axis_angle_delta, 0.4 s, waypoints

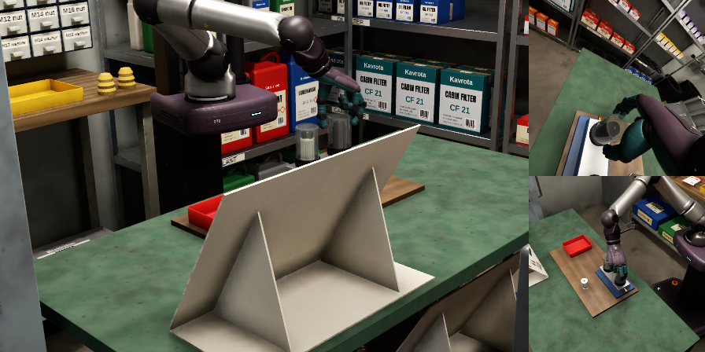R 541 74 138, -1 -2 -100, 14 99 -2, 58, tips 15 11 125, 24 83 126, 7 83 126, -10 40 63, -22 39 58. Base. Camera 1926 -962 629, -81 49 -34, 53 85 -3

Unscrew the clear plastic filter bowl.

position: -0.1 0.1 -0.1; rotation: 0.01 -0.01 -1.00 53.4; gripper: 5.7; thumb: 0.0 -0.1 0.0; index: 0.0 0.0 0.0; middle: 0.0 0.0 0.0; ring: 0.0 0.0 0.3; little: 0.0 0.0 0.1
base: 0.0 0.0 0.0
